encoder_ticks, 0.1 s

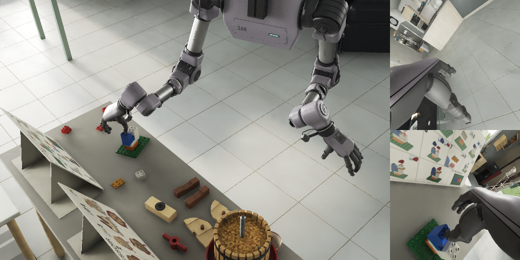R joints 3 14 97 -23 -93 62, 420 -455 116, -14 -5 -99, 38 -93 -1, 51, tips 14 14 124, 23 79 125, 5 80 125, -11 41 66, -27 38 60. L joints -30 -1 125 -41 -93 69, 205 378 111, -18 7 -98, -23 -97 -3, 96, tips 15 12 123, 26 -105 124, 5 -106 125, -16 -106 122, -40 -102 103. Torso joints 497. Base. Camera 1364 515 1212, -64 -41 -65, -50 87 -5
2087,2205,3154,1787,989,2756,51,14,14,124,23,79,125,5,80,125,-11,41,66,-27,38,60,1705,2034,3470,1580,985,2834,96,15,12,123,26,-105,124,5,-106,125,-16,-106,122,-40,-102,103,497,0,0,2048

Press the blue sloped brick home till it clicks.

2064,2190,3144,1763,1013,2767,50,15,14,125,23,80,125,5,79,125,-12,41,66,-27,38,59,1699,2040,3475,1583,983,2836,96,15,12,123,26,-105,124,5,-106,125,-16,-106,122,-40,-102,103,496,0,0,2048
